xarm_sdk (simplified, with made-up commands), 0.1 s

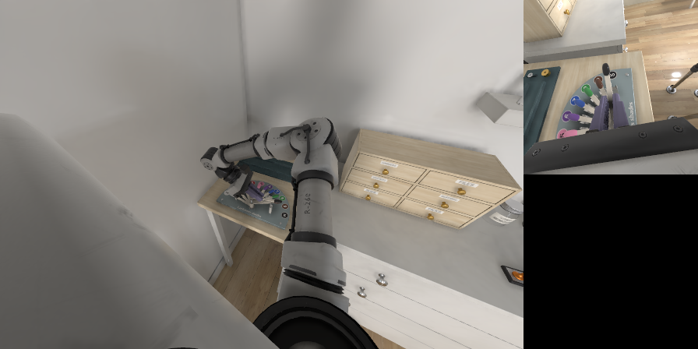R 582 296 889, 25 -70 -67, -94 -34 0, 9. Camera 237 47 1418, 59 41 -70, 57 -82 0
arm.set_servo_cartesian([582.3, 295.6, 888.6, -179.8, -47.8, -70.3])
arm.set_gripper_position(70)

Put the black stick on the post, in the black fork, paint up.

arm.set_servo_cartesian([578.2, 295.1, 882.6, -180.5, -47.9, -71.3])
arm.set_gripper_position(0)
